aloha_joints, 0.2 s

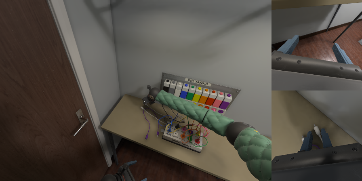R joints 51 27 -71 79 45 -56 22, 910 -51 888, 43 24 -87, 51 -86 1, 26. L joints -23 22 -29 119 -140 34 -39, 418 -5 813, 48 -72 -50, -83 -56 0, 100. Torso joints 905. Base. Camera 145 4 1673, 76 3 -65, 4 -100 0
[-0.397, 0.386, -0.512, 2.071, -2.447, 0.590, -0.688, 0.91, 0.891, 0.463, -1.232, 1.386, 0.783, -0.978, 0.385, 0.24, 0.905, 0.000, 0.000, 0.000]

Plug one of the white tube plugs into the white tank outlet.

[-0.397, 0.386, -0.512, 2.071, -2.447, 0.590, -0.688, 0.91, 0.880, 0.453, -1.231, 1.360, 0.777, -0.948, 0.375, 0.24, 0.905, 0.000, 0.000, 0.000]
